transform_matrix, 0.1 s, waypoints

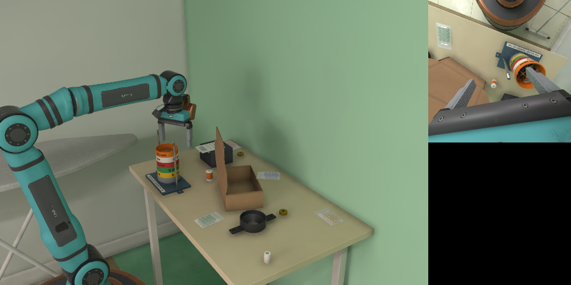R 482 4 225, 0 1 -100, -42 91 1, 110. Camera -273 -1287 870, 54 74 -41, 80 -60 -3
matrix: -0.907 -0.421 0.000 0.482 -0.421 0.907 0.010 0.004 -0.004 0.009 -1.000 0.225; gripper: 0.110

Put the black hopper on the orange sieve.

matrix: -0.972 -0.235 -0.001 0.477 -0.235 0.972 0.001 -0.163 0.001 0.001 -1.000 0.255
